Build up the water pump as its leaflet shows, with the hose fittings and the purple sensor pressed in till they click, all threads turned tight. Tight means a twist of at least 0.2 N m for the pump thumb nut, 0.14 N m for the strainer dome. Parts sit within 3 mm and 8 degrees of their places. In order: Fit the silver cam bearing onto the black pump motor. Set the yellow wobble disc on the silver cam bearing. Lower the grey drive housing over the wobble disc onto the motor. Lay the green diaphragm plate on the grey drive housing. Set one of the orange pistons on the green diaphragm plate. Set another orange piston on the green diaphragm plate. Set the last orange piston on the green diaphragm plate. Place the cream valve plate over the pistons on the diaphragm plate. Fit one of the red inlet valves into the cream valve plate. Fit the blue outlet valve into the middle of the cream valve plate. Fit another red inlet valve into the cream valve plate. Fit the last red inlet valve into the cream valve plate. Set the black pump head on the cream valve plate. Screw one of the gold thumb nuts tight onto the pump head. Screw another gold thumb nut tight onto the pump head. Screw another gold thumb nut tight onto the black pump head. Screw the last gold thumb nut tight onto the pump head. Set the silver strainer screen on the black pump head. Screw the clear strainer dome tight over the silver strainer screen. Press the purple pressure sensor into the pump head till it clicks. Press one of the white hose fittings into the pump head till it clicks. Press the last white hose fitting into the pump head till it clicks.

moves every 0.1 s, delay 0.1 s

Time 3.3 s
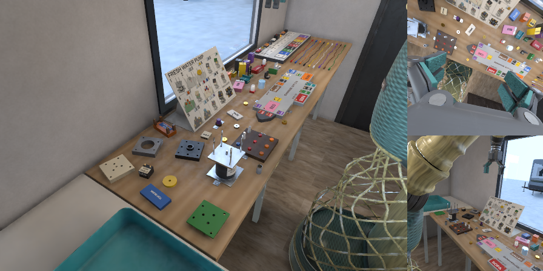C539 R569551525500600500544501590112e681475565

B500500514
B500500521
R499500498 B500500529
B500500536
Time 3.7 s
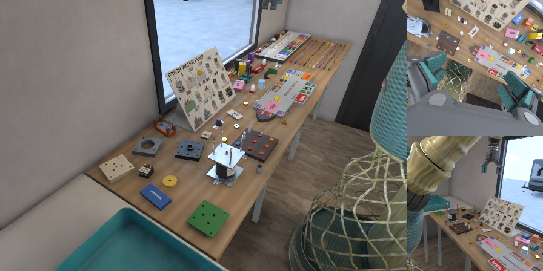C539 R564551519499600500539501592112e675475565

B500500542
B500500548
B500500554
R499500499 B500500560
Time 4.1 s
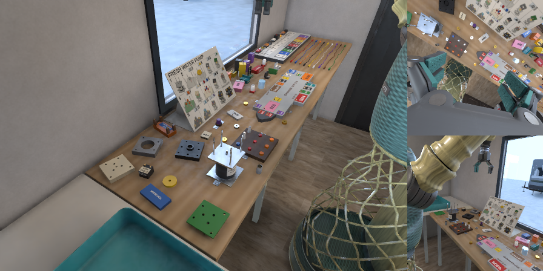C539 R550551497500600499524501597112e650474559

R499500498 B500500565
B500500569
B500500573
R500499499 B500500576
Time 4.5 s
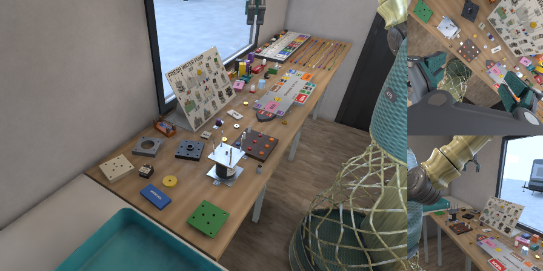C539 R537551464500600499503501600112e622474546

B500500578
B500500580
B500500582
B500500582
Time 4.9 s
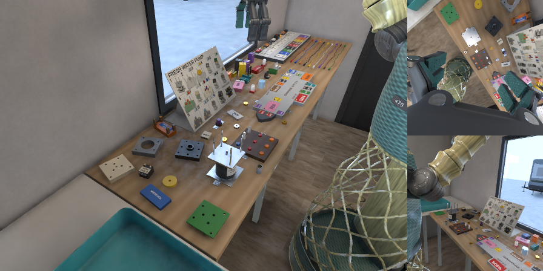C539 R530551424500600499479501598112e593474524

B500500582
B500500581
B500500579
B500500577
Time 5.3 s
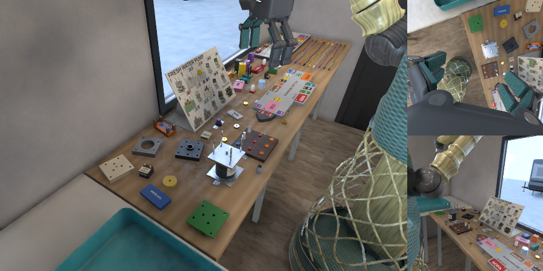C539 R535551383500600500455500589112e570474495

B500500575
B500500571
B500500567
B500500562
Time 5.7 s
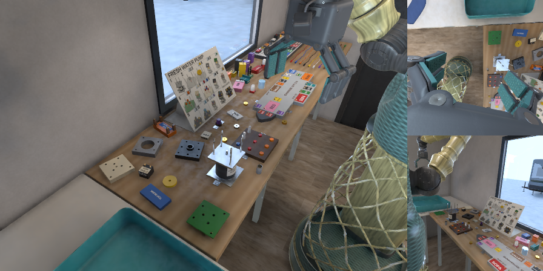C539 R547551348500600500436500577112e556474466

B500500557
B500500552
B500500546
R500500501 B500500540
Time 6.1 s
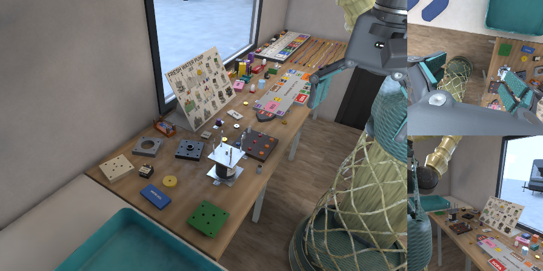C539 R560551325500600500425500566112e551474443

B500500533
R500499501 B500500526
R500499501 B500500518
B500500511
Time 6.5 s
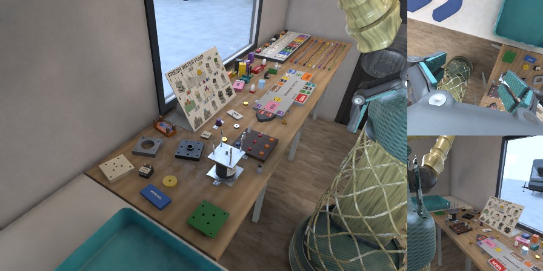C539 R568551315500600500420500560112e549474433

R500500501
hold
hold
hold
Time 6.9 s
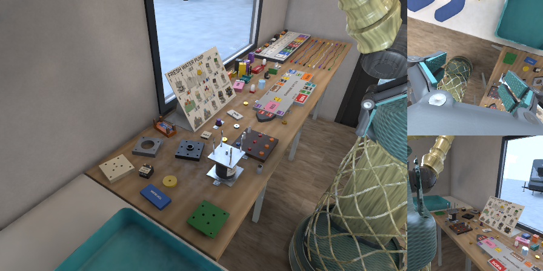C539 R569551313500600499419501559112e549474430

hold
R497507501500500500460
R493515503500500500460
R486529506500500500460
R480541509500500500460e484517504
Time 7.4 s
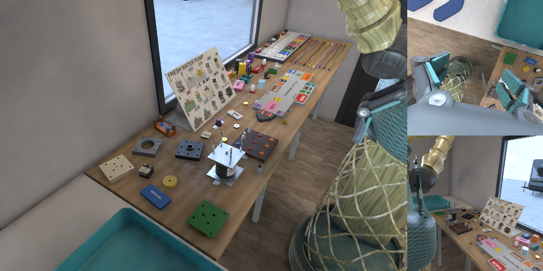C539 R568554314500600499419501559094e548475431

R477548510500500500474e480521504
R475550511e481521503
R475551511e483521503
R476551511e483522502
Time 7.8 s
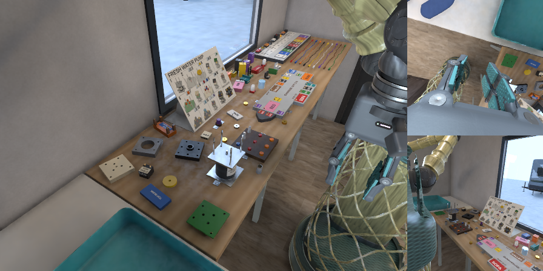C539 R557575318501600500419501559044e540484432

R477550511e484521500
R477547510e486520499
R481540508e488518499
R485531506500500501500e490515499
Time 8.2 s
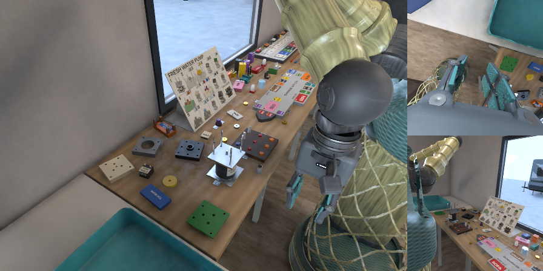C539 R547597323501600500419501559044e533493432

R490522505
R494514503
R497507502500500500500
R498503501
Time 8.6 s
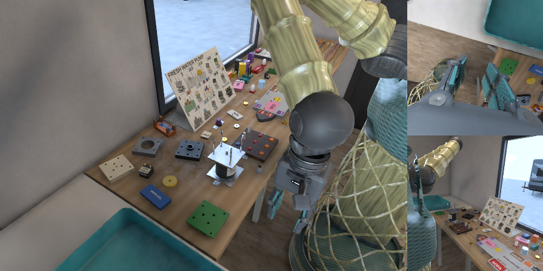C539 R541608325500600500419500559044e530498432

R499501500
hold
hold
R501500500
hold
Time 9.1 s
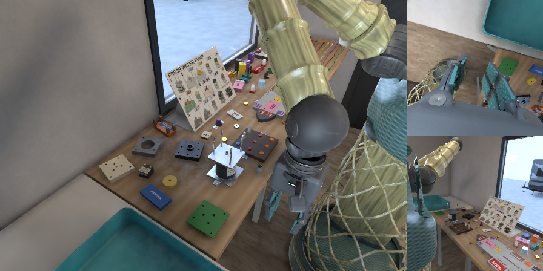C539 R541609325500600500419500559044e529499432

R501500500
R502499499
hold
hold
R500500500
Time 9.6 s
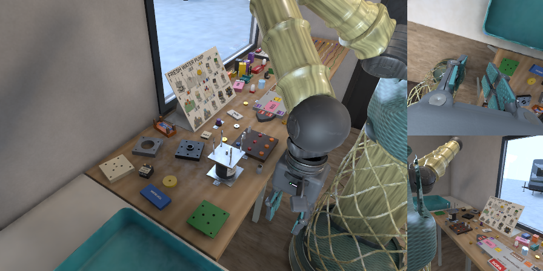C539 R541609325500600500419500559044e530498432

hold
B502500500
B509500500
B519500500
B528500501
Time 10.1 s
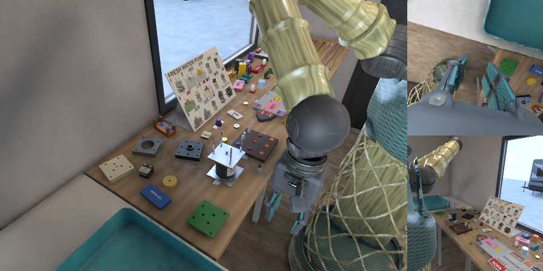C539 R540609324500600500419500559044e529498430

B537500501
B545500500
B551500500
B557500500
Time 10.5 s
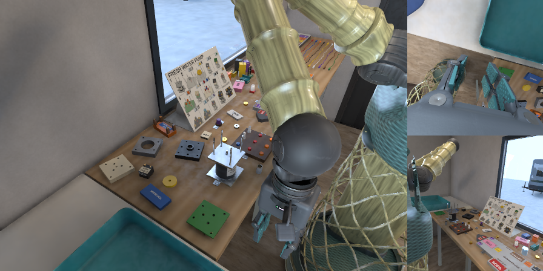C539 R531609311500600500419500559044e519498417

B561500500
B563500501
B564500501
B563500500
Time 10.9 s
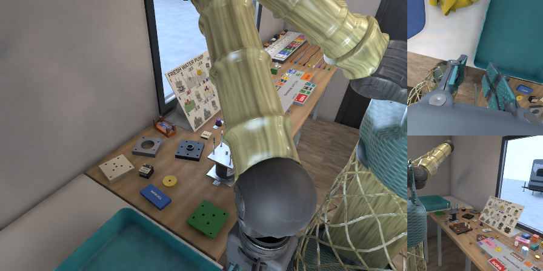C539 R516609289500600500419500559044e504498396

B560500500
B556500501
B550500501
B544500500
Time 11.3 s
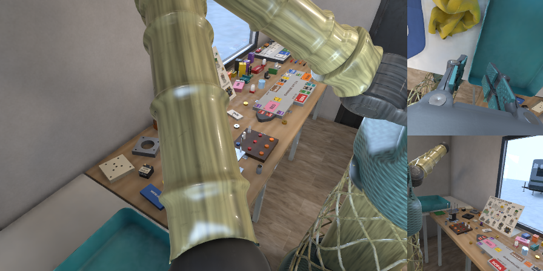C539 R498610265500600500419500558044e486498369

B536500500
B526500500
B517500500
hold
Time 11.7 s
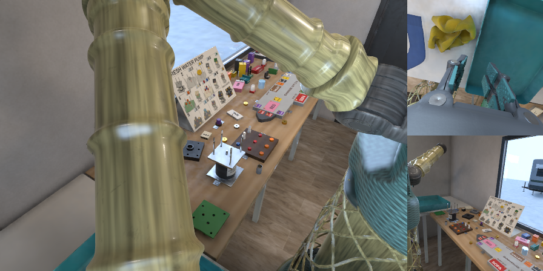C539 R491610253500600500419500558044e479498361

B501500497
B500500491
B500500484
B500500477
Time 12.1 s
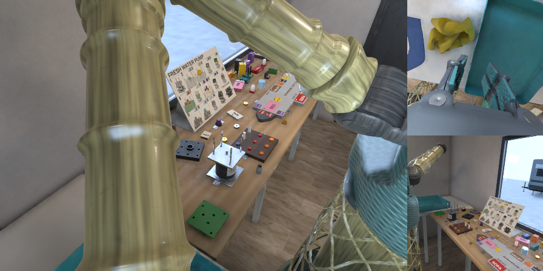C539 R489609254500600500420500559044e478498361

R500500501 B500500470
B499500463
R501499501 B499500458
B500500452
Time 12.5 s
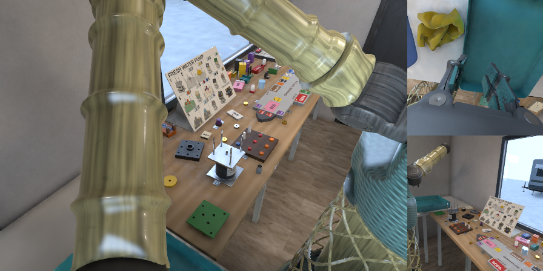C539 R480609271500600500426500568044e481498381

R500500500 B500500446
R500500501 B500500441
B500500436
B500500432
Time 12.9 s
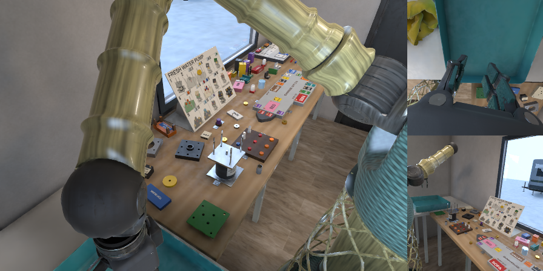C539 R470610296500600500437500578044e487498402

B500500428
B500500425
B500500423
R500499501 B500500420
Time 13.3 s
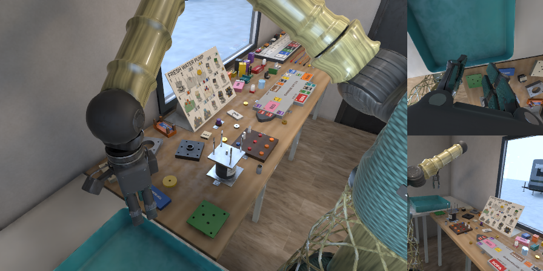C539 R463609336500600500456500590044e503499436

B500500418
B500500418
B500500418
B500500417
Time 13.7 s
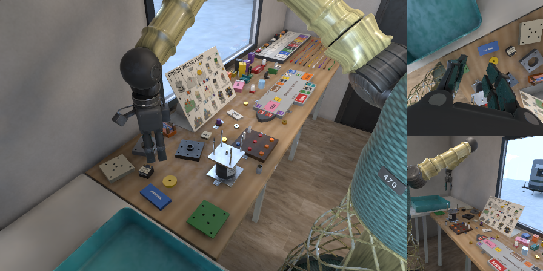C539 R466609381500600500479500598044e529499468

B500500418
B500500420
B500500423
B500500425
